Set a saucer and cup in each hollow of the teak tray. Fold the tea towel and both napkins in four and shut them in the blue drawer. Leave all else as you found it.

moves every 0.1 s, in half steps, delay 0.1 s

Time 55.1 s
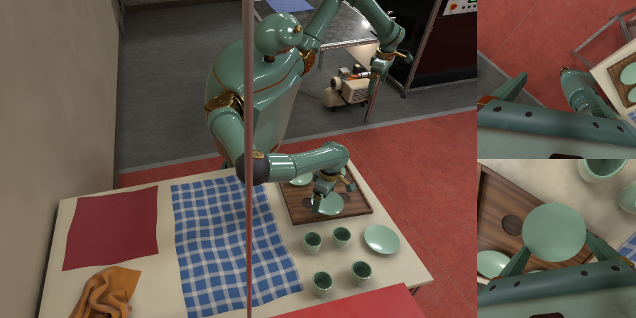C544 R566734435500600500441500419106e504658402 L634692548500600499436499423110e598614607

hold
hold
hold
R491500505
R483502511
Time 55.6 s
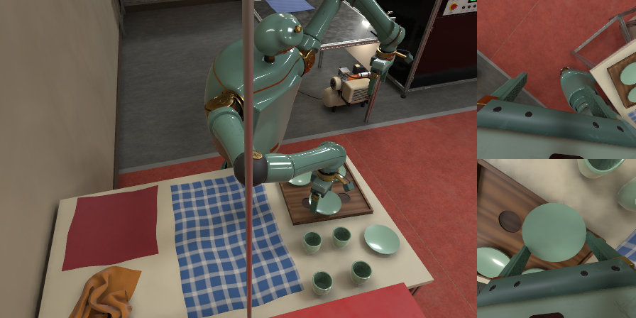C544 R564734435500600500442500418106e502658402 L634692548500600499436499423110e598614607

R475504518
R469506521
R465508523
R465508523
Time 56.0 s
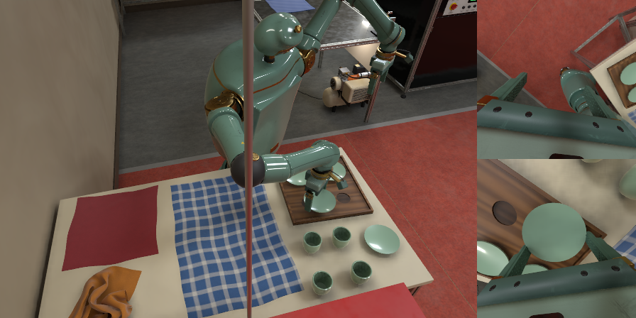C544 R559735438500600500442500418106e500659401 L634692548500600499436499423110e598614607

R471510520
R477514515502498501500
R487516510
R495514503
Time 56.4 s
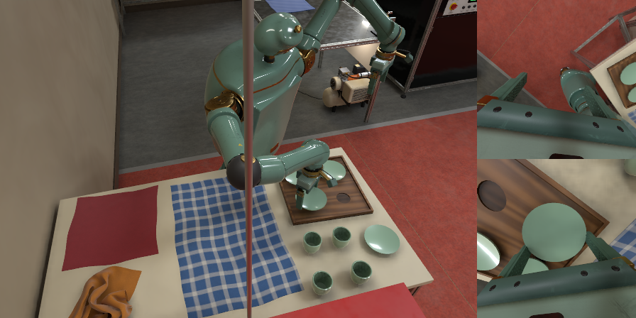C544 R553738442500600500443500418106e498660400 L634692549500600499436499423110e598614607

R499508502
hold
hold
hold
